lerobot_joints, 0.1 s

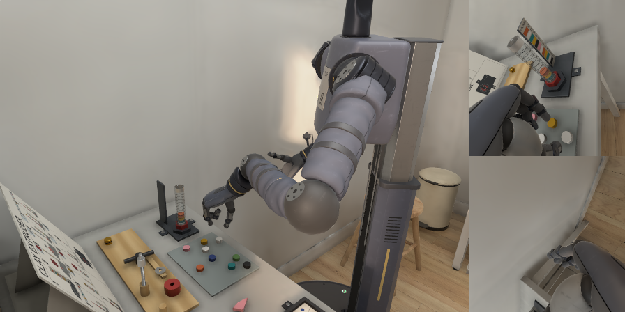R joints -60 19 -12 128 -69 -15 -124, 272 -201 96, 94 32 11, 20 -25 -95, 96, tips 15 -12 123, 21 106 124, 4 106 125, -13 107 122, -28 104 102. L joints 37 55 -78 127 11 -67 72, 408 166 73, 0 0 -100, -99 16 0, 19, tips 15 -23 124, 15 -71 126, 6 -44 74, -9 -40 66, -21 -39 59. Torso joints 727. Base. Camera 279 1027 638, 9 -92 -38, -100 -10 0
{"right_j1.pos": -59.6, "right_j2.pos": 19.4, "right_j3.pos": -11.8, "right_j4.pos": 127.6, "right_j5.pos": -68.8, "right_j6.pos": -15.2, "right_j7.pos": -124.4, "right_grip.pos": 100, "right_thumb_x.pos": 15.0, "right_thumb_y.pos": -12.0, "right_thumb_z.pos": 123.1, "right_index_x.pos": 21.1, "right_index_y.pos": 105.7, "right_index_z.pos": 124.2, "right_middle_x.pos": 4.0, "right_middle_y.pos": 106.3, "right_middle_z.pos": 125.3, "right_ring_x.pos": -12.5, "right_ring_y.pos": 106.7, "right_ring_z.pos": 121.6, "right_little_x.pos": -28.1, "right_little_y.pos": 104.4, "right_little_z.pos": 102.2, "left_j1.pos": 36.8, "left_j2.pos": 54.8, "left_j3.pos": -78.1, "left_j4.pos": 126.6, "left_j5.pos": 11.3, "left_j6.pos": -66.8, "left_j7.pos": 72.2, "left_grip.pos": 20, "left_thumb_x.pos": 14.8, "left_thumb_y.pos": -23.5, "left_thumb_z.pos": 124.5, "left_index_x.pos": 15.0, "left_index_y.pos": -71.1, "left_index_z.pos": 125.9, "left_middle_x.pos": 6.2, "left_middle_y.pos": -43.6, "left_middle_z.pos": 74.0, "left_ring_x.pos": -9.5, "left_ring_y.pos": -39.9, "left_ring_z.pos": 65.7, "left_little_x.pos": -21.0, "left_little_y.pos": -39.2, "left_little_z.pos": 59.5, "t1.pos": 726.8, "forward.pos": 0.0, "left.pos": 0.0, "turn_left.pos": 0.0}

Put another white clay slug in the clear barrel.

{"right_j1.pos": -59.6, "right_j2.pos": 19.3, "right_j3.pos": -11.8, "right_j4.pos": 127.6, "right_j5.pos": -69.0, "right_j6.pos": -15.1, "right_j7.pos": -124.3, "right_grip.pos": 100, "right_thumb_x.pos": 14.9, "right_thumb_y.pos": -12.0, "right_thumb_z.pos": 123.1, "right_index_x.pos": 21.1, "right_index_y.pos": 105.6, "right_index_z.pos": 124.3, "right_middle_x.pos": 3.9, "right_middle_y.pos": 106.3, "right_middle_z.pos": 125.3, "right_ring_x.pos": -12.6, "right_ring_y.pos": 106.7, "right_ring_z.pos": 121.6, "right_little_x.pos": -28.2, "right_little_y.pos": 104.3, "right_little_z.pos": 102.2, "left_j1.pos": 34.2, "left_j2.pos": 53.4, "left_j3.pos": -78.8, "left_j4.pos": 122.7, "left_j5.pos": 7.8, "left_j6.pos": -63.8, "left_j7.pos": 73.1, "left_grip.pos": 20, "left_thumb_x.pos": 14.9, "left_thumb_y.pos": -23.6, "left_thumb_z.pos": 124.5, "left_index_x.pos": 14.9, "left_index_y.pos": -70.6, "left_index_z.pos": 125.9, "left_middle_x.pos": 6.1, "left_middle_y.pos": -43.8, "left_middle_z.pos": 73.4, "left_ring_x.pos": -9.5, "left_ring_y.pos": -39.7, "left_ring_z.pos": 65.7, "left_little_x.pos": -20.8, "left_little_y.pos": -39.2, "left_little_z.pos": 59.6, "t1.pos": 726.8, "forward.pos": -0.3, "left.pos": 0.0, "turn_left.pos": 0.0}
